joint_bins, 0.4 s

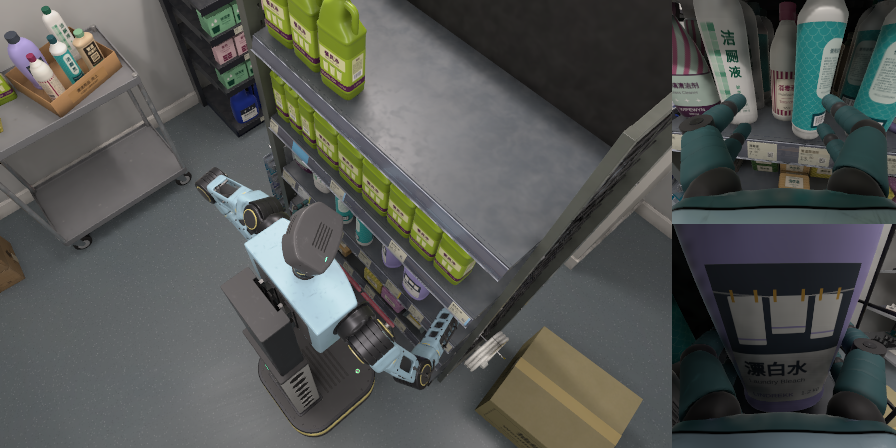R joints 14 24 -29 70 82 26 39, 655 -277 70, 100 -6 0, -6 -100 0, 102, tips 18 -60 131, 19 59 132, -19 56 132, -19 -57 132. L joints -30 72 -58 125 89 88 40, 286 304 103, 99 13 -1, 13 -99 0, 78, tips 19 47 131, 19 -47 132, -19 -47 131, -19 48 131. Torso joints 734. Base. Camera -173 -464 1655, 28 39 -88, 78 -63 -3

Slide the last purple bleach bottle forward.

128 126 130 127 125 127 129 255 128 106 125 128 156 124 128 157 127 128 99 126 128 128 128 129 129 128 127 179 128 128 128 128 128 128 128 128 128 128 128 128 127 128 128 128
